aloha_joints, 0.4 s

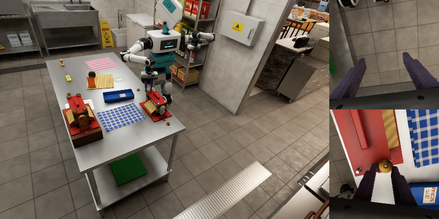R joints 83 59 -70 79 -97 103 39, 511 -424 156, 0 -1 -100, -35 -93 1, 31. L joints 108 36 -80 111 112 -103 79, 372 124 266, 0 0 -100, -1 100 0, 80. Torso joints 392. Base. Camera 1612 -1065 1005, -62 47 -63, 53 84 10
[1.883, 0.627, -1.402, 1.940, 1.947, -1.798, 1.386, 0.63, 1.443, 1.026, -1.218, 1.379, -1.695, 1.796, 0.688, 0.25, 0.392, 0.000, 0.000, 0.000]

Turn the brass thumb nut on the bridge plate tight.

[1.882, 0.626, -1.403, 1.940, 1.945, -1.796, 1.387, 0.63, 1.458, 0.995, -1.228, 1.271, -1.704, 1.786, 0.590, 0.24, 0.392, 0.000, 0.000, 0.001]
